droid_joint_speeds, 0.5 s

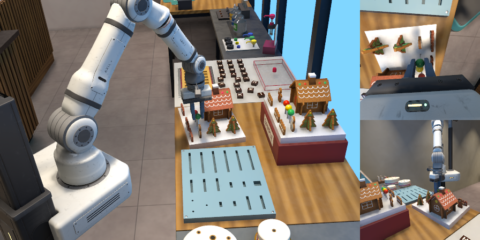R joints 6 36 108 -3 35 -52, 573 -57 75, 1 -4 -100, -75 66 -3, 23. Torso joints 506. Base. Camera -429 -853 874, 63 56 -54, 64 -77 -6

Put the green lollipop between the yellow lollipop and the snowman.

[0.00, 0.07, 0.01, -0.01, -0.08, 0.01, 0.84, 0.000, 0.000, 0.000, 0.000]
